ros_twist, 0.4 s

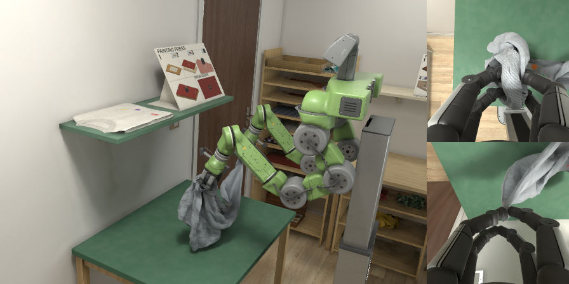R 486 -169 1141, 40 -2 -92, 5 100 0, 0, tips 18 7 143, 18 22 144, -18 4 147, -18 -5 147. L 469 219 1142, 41 -2 -91, -4 -100 0, 4, tips 18 31 146, 18 11 140, -18 10 141, -18 28 145. Base. Camera -210 1567 1854, 41 -85 -33, -89 -45 5

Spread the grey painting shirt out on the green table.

right_twist: {linear: {x: 0.003, y: 0.000, z: -0.001}, angular: {x: 0.00, y: 0.00, z: 0.00}}
right_gripper: {position: 0.000}
right_thumb: {thumb_x: 0.000, thumb_y: 0.000, thumb_z: 0.000}
right_index: {index_x: 0.000, index_y: 0.000, index_z: 0.000}
right_middle: {middle_x: 0.000, middle_y: 0.000, middle_z: 0.000}
right_ring: {ring_x: 0.000, ring_y: 0.000, ring_z: 0.000}
left_twist: {linear: {x: 0.003, y: 0.000, z: -0.002}, angular: {x: 0.00, y: 0.00, z: 0.00}}
left_gripper: {position: 0.000}
left_thumb: {thumb_x: 0.000, thumb_y: 0.000, thumb_z: 0.000}
left_index: {index_x: 0.000, index_y: 0.000, index_z: 0.000}
left_middle: {middle_x: 0.000, middle_y: 0.000, middle_z: 0.000}
left_ring: {ring_x: 0.000, ring_y: 0.000, ring_z: 0.000}
cmd_vel: {linear: {x: 0.000, y: 0.000}, angular: {z: 0.000}}
